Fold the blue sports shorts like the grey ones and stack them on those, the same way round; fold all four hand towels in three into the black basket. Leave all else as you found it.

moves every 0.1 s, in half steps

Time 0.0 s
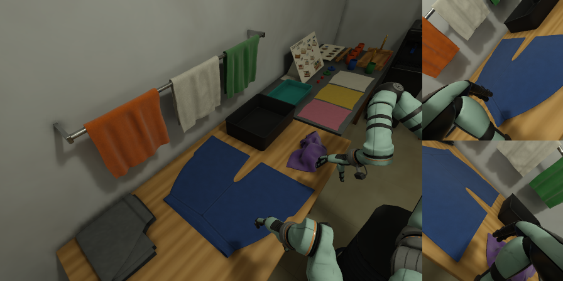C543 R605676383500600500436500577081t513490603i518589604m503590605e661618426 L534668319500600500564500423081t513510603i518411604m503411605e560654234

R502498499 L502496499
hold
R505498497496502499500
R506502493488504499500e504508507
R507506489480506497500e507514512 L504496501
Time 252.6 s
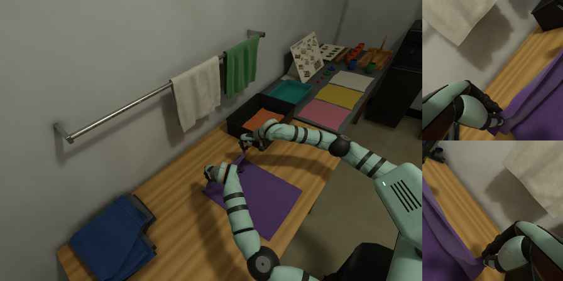C543 R525686433487599508419484556000t510532605i518539604m507544606e622664406 L485688391490599513563516424000t512469606i518457606m502457606e524665298

R533534469498500493500 L527526474493500496500
R535530470496500493500 L528524472493500494500
R537528468496500493500 L532522471493500494500
R538526466495500495500 L532520471495500497500
R538526464493500494500 L533520469495502495500
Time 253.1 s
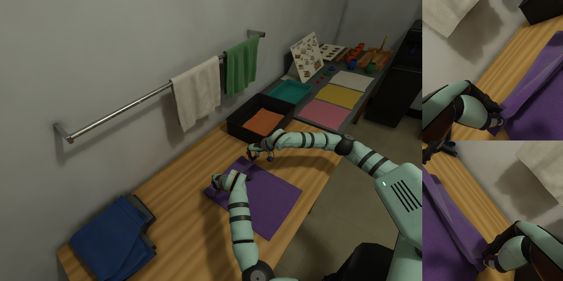C543 R536696423493600505418491557000t510532605i518539604m507544606e631668411 L494697383494600507564509423000t512469606i518457606m502457606e520670290

R538526464494500492500 L533518469493502494500
R538524466496500493500 L533518469493500494500
R538526466494500492500 L533520469493500494500
R537526468494500492500 L533520469493500494500
R533524469496498493500 L532518471493500494500
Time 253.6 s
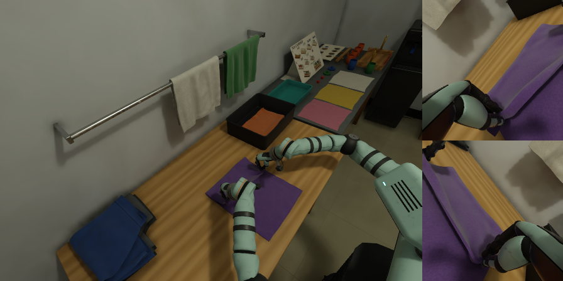C543 R546704414499600501418499557000t510532605i518539604m507544606e638671414 L503703375499600501564502423000t512469606i518457606m502457606e517673283

R530520473496498493500 L527514474493500494500
R524514477495500495500 L522510479495500495500
R519510484497500495500 L517506484497500495500
R511504490 L509502490
L503500497498500500500
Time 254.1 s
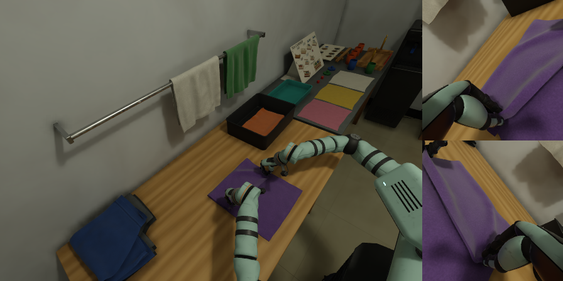C543 R550708410503600498417503556000t510532605i518539604m507544606e641672415 L507706371502600498564497423000t512469606i518457606m502457606e516674280

hold
L502496499
hold
hold
R501498502
R498498508 L500498498
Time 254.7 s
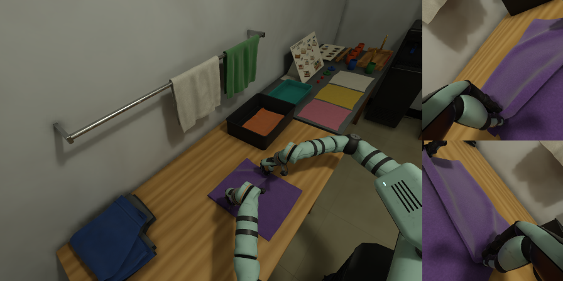C543 R550708411503600498417503556000t510532605i518539604m507544606e641672415 L507706371502600497564497423000t512469606i518457606m502457606e516674280

R498498510
R499500510 L500500498
R500500508
R500498508 L501498496
R501498504500500500500
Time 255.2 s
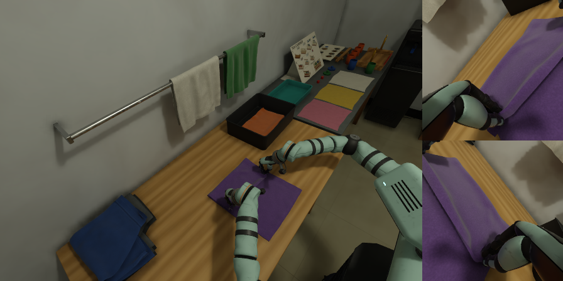C543 R549709413503600498417503556000t510532605i518539604m507544606e641673415 L507707371502600497564497423000t512469606i518457606m502457606e516674280

hold
hold
R502494499t506531484m497488493 Lt505465482m502511493
Rt505520491i499493496m497495496 L501496496t504476489i498513494m502503496
R503494497t503499498i500515502m497510499 L503496497t502499498i500494500m501490499
R503494497t503483500i500522501m499518500 L503496497t501517499i501480499m500479500
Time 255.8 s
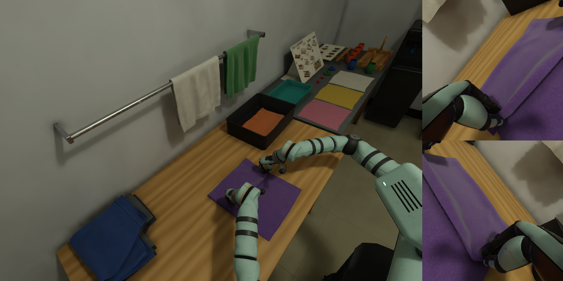C543 R549708413503600498417504556000t510533604i519542605m504546605e641673415 L507707371502600497564497423002t511469605i516455606m504453605e516674280

R505494497t503479501i499521501m500516500 L503494497t502520499i502480499m499482500
Rt501481501i498518500m500515500 L505494497t501519500i501482499m500486500
R503494497t500491500i499509500m500507500 Lt500508500i500492500m500495500
R503492497t500498500i500503500 L503496497t500502500i500498500
L503496495
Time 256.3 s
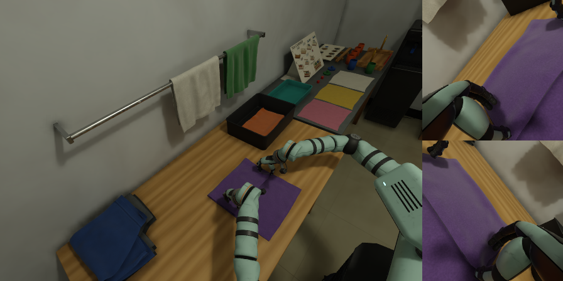C543 R550708413503600498417504556041t513513605i518566606m503565606e641672415 L507706370502600497564497423041t513488605i518434605m504434605e516674279

R503494497 Lt500499500
R503494495 L503496497
R503492497 L503494497
R502484499 L502488499
R502476499e496486499 L502482499
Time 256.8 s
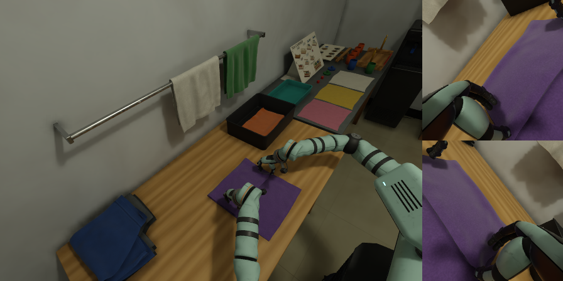C543 R550706412503600498417503556040t513513605i518565606m503565606e641671415 L508705370502600497564497423040t513487605i518434605m504434606e516673279

R502470499 L502474499
R500466498 L500468498
R500464498 L502464499
R502464499 L502464499
R502468499 L502468499
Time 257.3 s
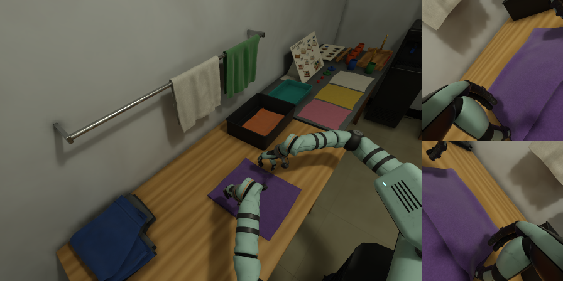C543 R550698412503600498417504556040t513513605i518565606m503565606e641666415 L508698370502600497564497423040t513487605i518434605m504434606e516669280

R502474499 L502474499
R502484499 L501484496
L500492498
hold
L502496499
R503496497t500501500i500499500m500499500 L503496497t500499500m500501500
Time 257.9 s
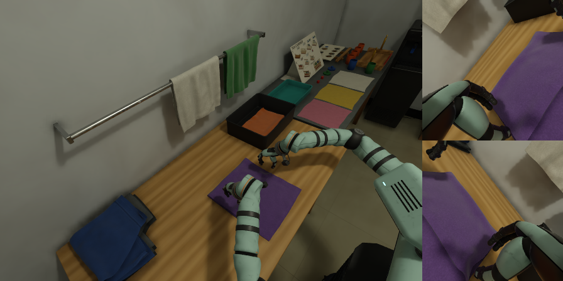C543 R550694412503600498417504556040t513513605i518565606m503565606e641664415 L508695370502600497564497423040t513487605i518434605m504434606e516667280

R508496492 L511496490i500501500
R516498486 L519496484
R524498477501498502500 L527498476502502500500
R532498473 L535498468
R537498468500498502500 L540498465501502502500
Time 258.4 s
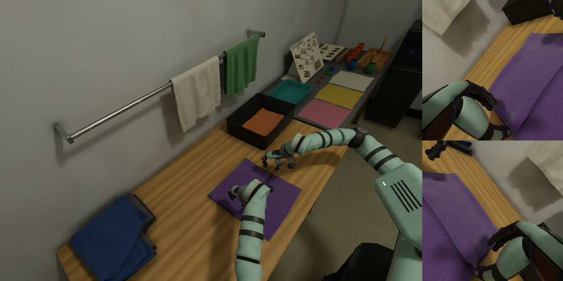C543 R555695408501600499417502555038t513514605i518564606m503564606e645664416 L513695365501600499563498422039t513486605i518435605m504435606e514667275

R540500467500498502500 L542500463
R540500467502498500500 L543502461500502500500
R540502467502498500500 L543502461500504500500
R540502467501498502500 L541504461502502500500
R540504467 L542506459502502500500
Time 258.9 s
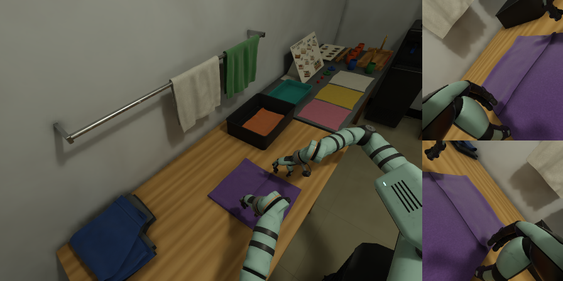C543 R566696399499600501416499554038t513514605i518564606m503564606e653663418 L525696355499600501561501421039t513486605i518435605m504435606e513666267

R540510467500498502500 L543510460501502502500
R540514467501498502500 L545514460501500502500
R538518466501500502500 L543518461502500500500
R535522468501500502500 L540522465502500500500
R532528471501500502500 L533528467501500502500
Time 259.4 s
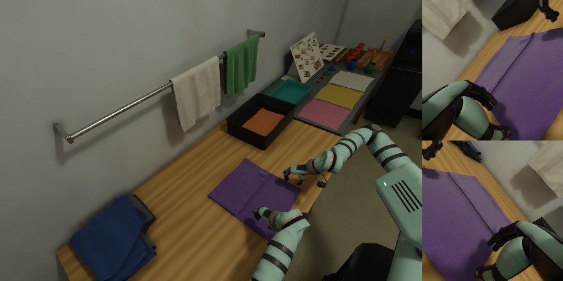C543 R576701390496600502416495553038t513514605i518564606m503564606e660663419 L536701344497600504561505421039t513486605i518435605m504435606e512666261

R529532474501500502500 L530532473501500502500
R521536483 L521536483504500501500
R513538489502500500500 L513540489
R506534493 L508534494
R503524497 L503524497
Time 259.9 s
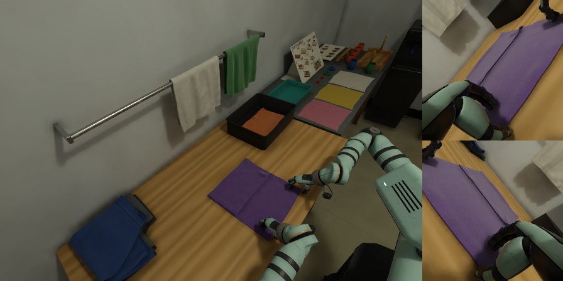C543 R581711386494600504416493553038t513514605i518564606m503564606e662669419 L541711340496600506561507421039t513486605i518435605m504435606e512672259

R500510498
L502500499
hold
hold
R500502500t500503500i500496500m500497500 L500498502t500497500i500502500m500503500
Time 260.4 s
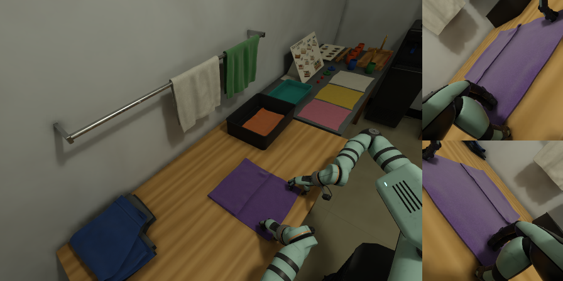C543 R581713386494600504416493553038t512514605i518564606m503564606e661670419 L541713340496600505561507421038t513486605i518435605m504435605e512673258

R498502501t500505500i500494500m500494500 L497498503t500495500i500505500m500505500
Ri500494500 L497498503m500505500
R497502503i500493500m500494500 Lt500495500i500505500m500506500
R497502503t500506500i500493500m500494500 L499498504t500495500i500505500m500506500
R497502503i500493500m500494500 L497498503i500505500m500506500
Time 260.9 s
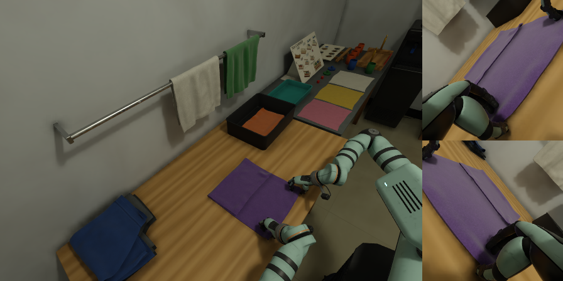C543 R580713387494600504416493553028t512516605i518557606m503557606e661670419 L540713341496600505561507421026t513480605i518441605m504442606e512673259

R498502501t500506500i500492500m500494500 L500498502t499495500i500505500m500506500
R498502501t500507499i500492499m500494499 L500498502t499495500i500505500m500506500
R498502501t500507500i500491499m500494500 L499498504t500495500i500505500m500506500
R498502501t500506500i500492499m500495500 L499498504t500495500i500505500m500506500
R498500501t500505500i499493499m500495500 L500498502t500494500i500505500m500506500
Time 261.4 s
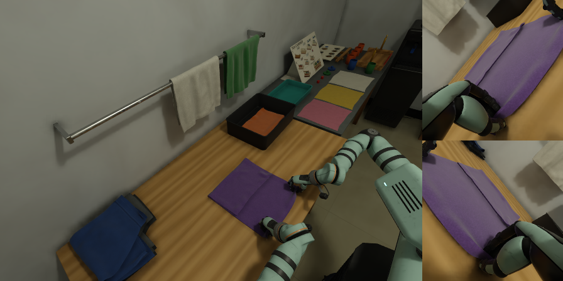C543 R578713388494600504416493553009t512526605i518546606m504548605e661670419 L539713342496600505561507421010t513473605i518449605m504451606e512673259

R498502500t500506500i499493499m500495500 L500498502t500494500i500505500m500506500
R498502500t500506499i500494498m500495500 L500500502t500494500i500505500m500506500
R498502500t500507499i500494498m500495500 L500500502t500494500i500506500m500507499
R498502501t500504499i500499500m500495500 L500500502t500492499i500506499m500503499
R498502501t501509498i499496499m500498499 L498500501t500494499i500507499m500501499
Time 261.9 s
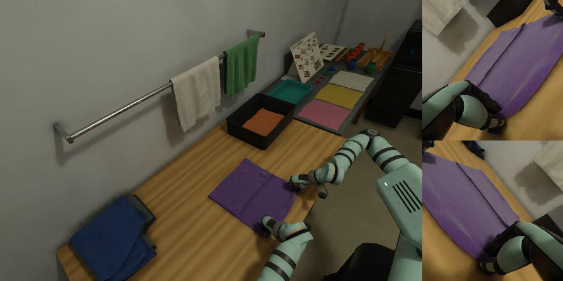C543 R578712388494600504416493553004t512526606i518543606m503543606e660670419 L539713343496600506561507421002t512470606i518455606m504455606e512673260

R498502501t502522492i498488495m500494497 L497500503t501496498i500507498
R498502501t504533485i497481490m501491494 Lt501487496m500505498
R498502501t504535483i498479489m501490494 L500500502t502475490i498513494m500509496
Lt504465483i497519490m501512494
Lt505463482i498521489
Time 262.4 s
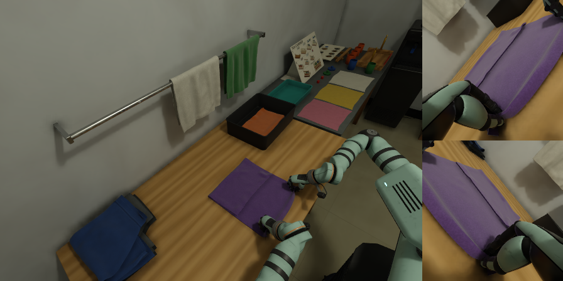C543 R577713389494600504416493553000t512529605i518541605m505542604e660670419 L538713343496600505561507421000t512469606i517456606m502458605e512674260

hold
hold
Lt505464481
Lm503510494
Rt505534483m499490495
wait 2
R502500500500500500500
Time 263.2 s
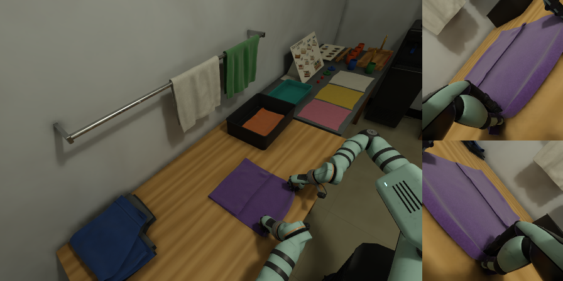C543 R577713389494600504416493553000t511528605i517540605m504542605e660670419 L538713343496600506561507421000t512468606i517456606m502458605e512673260

Rt506535483i498480489
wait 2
Rm501490495
Rt506536482
Rt506536482
Rt506537482i497480489
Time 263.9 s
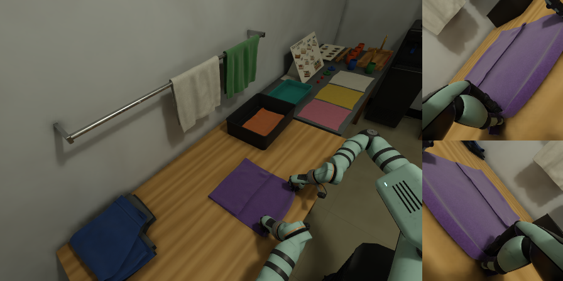C543 R577713389494600504416493553000t510527606i517539605m502540604e660670419 L538713343496600506561507421000t512468606i517456606m502458605e512673260

hold
hold
Rt506538482m503490495
hold
hold
Rt506539481i496480488
hold
hold
Rm503489494
hold
hold
R500502498
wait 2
R500500500 L500498500
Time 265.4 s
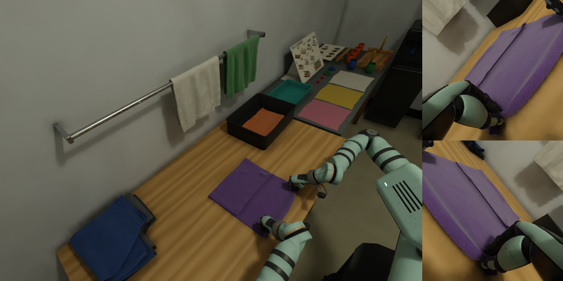C543 R577712389494600504416493553000t510528606i518539604m502540605e660670419 L538713343496600505561507421000t512468606i517456606m502458605e512673260

R500490500 L500488500
R500478502 L500476502
R497462503 L497462505
R492450506 L492452506
R487450511 L485446511
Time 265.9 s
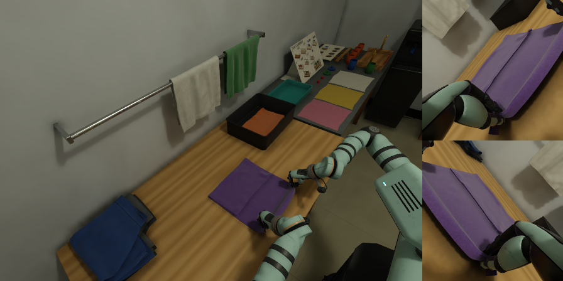C543 R575704390494600504416493553000t510528606i518539604m502540605e659666419 L536704345496600505561507421000t512468606i517456606m502458605e512669261

R481452518499500498500 L479446517498500500500
R476454523 L473450526496500499500
R470458527499500498500 L470454529497500497500
R468464529497500497500 L467460531
R467468531497500497500 L465464532499500498500
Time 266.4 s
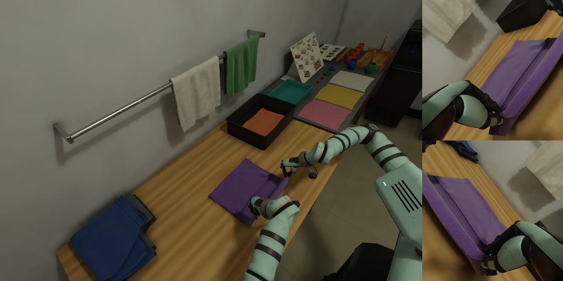C543 R567693398497600501416497553000t510528606i518539604m502540606e655661418 L528692353498600503561503421000t512468606i517456606m502458605e513663265

R465472532499500496500 L460470533495500497500
R462476536499500496500 L459474537495500497500
R459482537497500495500 L457480539497500497500
R459486537497500495500 L457486539497500497500
R459494537497500495500 L457494539496500499500
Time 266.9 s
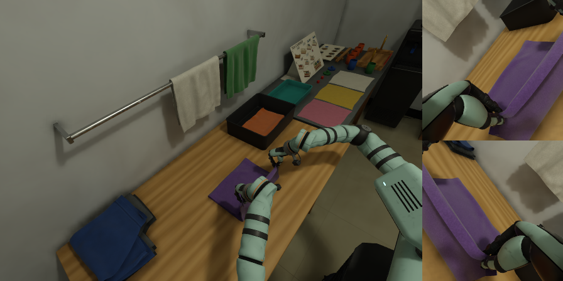C543 R556689408503600498415504553000t510528606i518539604m502540606e646660416 L516687364503600497561496421000t512468606i517456606m502458605e514662274

R459500537497500495500 L457502539496500499500
R462508536499500496500 L457510539495500497500
R462516536499502496500 L457518539495500497500
R462522536497502497500 L460522535496498499500
R464524534497500497500 L462526534496498499500
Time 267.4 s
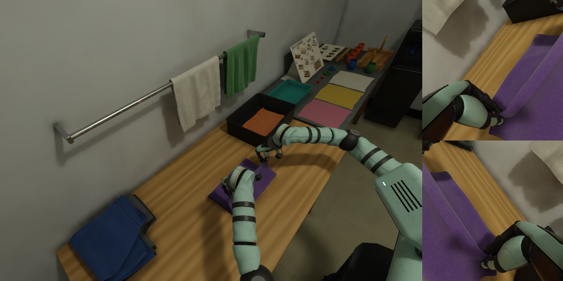C543 R546692417508599494416510553000t510528606i518539604m502540606e635663413 L505691374506599492561490421000t512468606i517456606m502458605e518664286

R467526531499500496500 L463530532497500497500
R470530527499500496500 L466534528497500497500
R475534525499500496500 L471538526494500499500
R478534521499500496500 L476538523496500499500
R484528514499500496500 L483530516498500500500
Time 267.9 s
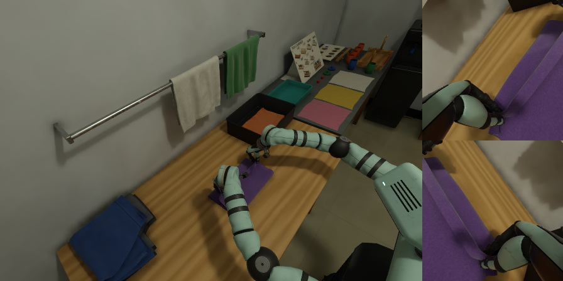C543 R537702425514599491417517552000t510528606i518539604m502540606e624667407 L495702382510599487560483422000t512468606i517456606m502458605e524667298

R492518508 L490522508498500500500
R497508503 L496510501
hold
hold
R505496497500500500500
hold
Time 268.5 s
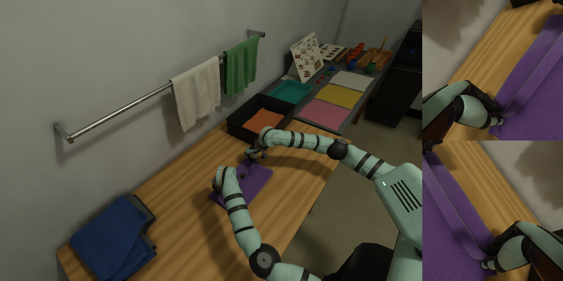C543 R536704426515598491417517553000t510528606i518539604m502540606e622668406 L494704383511599486560483422000t512468606i517456606m502458605e526668301

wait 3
L501498494
hold
hold
L503496497
hold
R502496500t506533485i497485492m502492495 Lt504469485i499518491m502507496
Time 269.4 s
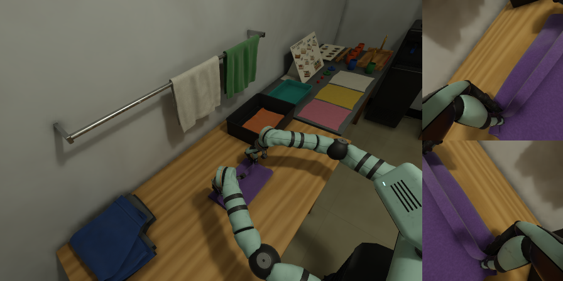C543 R536704426515598491417517553000t510528606i518539604m502540606e622668406 L494704383511599486560483422000t512468606i517456606m502458605e526669301

R500496502t503512495i500504500m500509500 L500496498t502491496i500499499m501491500
R498496501t502486500i501527503m500526501 L498496500t500519500i500481501m500478501
R498498501501500502500t502475499i501533501m500530501 L498496501501500502500t500529499i501472500m499471500
R498498501503500505500t502472499i499530499m501523499 L500496502503500503500t500531499i500473499m500476500
R500496502503500505500t501484499i498516498m501513498 L500496502503500503500t500517498i500484498m500486499
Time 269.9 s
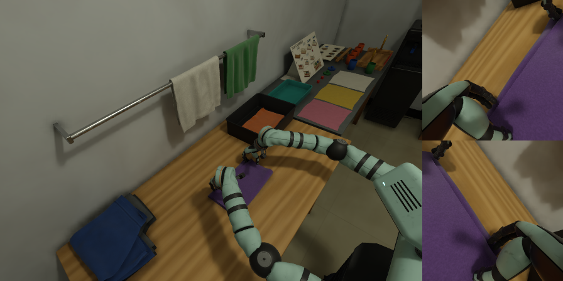C543 R534704428513599492416515553053t513506605i519572606m503571606e621669405 L492704384509599488560485422054t513494605i518428606m503428606e526668301

R500496502503500505500i499505499 L498496500503500503500t500506499i500494499m500495499
R498496501t500499500 L498496500505500503500i500499500
R498496501501500502500 L500498500505500503500t500499500
R500496500503500505500 L500498500503500503500t500499500
R500496500503500505500 L500496500503500503500
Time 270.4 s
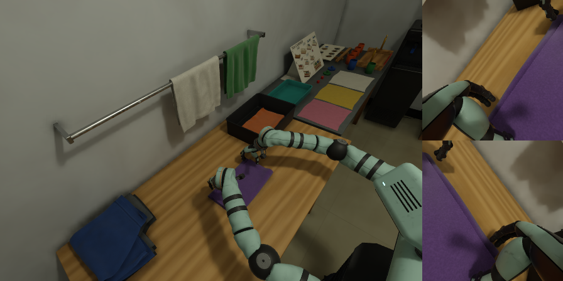C543 R533704429509599494416511553059t513503605i518575605m503575605e622669405 L491704385506599491561489421058t513496604i518425606m503425605e526669301

R500496500503500505500 L500496500503500503500
R500496500503500505500 L499496498503500503500
R502494500 L500494498503500503500
R500488498501500502500 L500488498504500501500
R500480498 L502480499
